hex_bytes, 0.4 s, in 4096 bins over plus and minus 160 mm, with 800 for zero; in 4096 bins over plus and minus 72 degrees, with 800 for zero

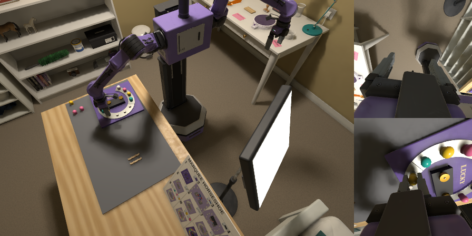R -462 989 730, 0 100 0, -32 0 95, 24. L 559 754 1036, 0 100 0, -85 0 -53, 94. Base. Camera 1060, -2 83 56, 100 3 0

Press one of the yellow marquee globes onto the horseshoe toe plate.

8017FE811800800800FC9800800800800800800000800800800
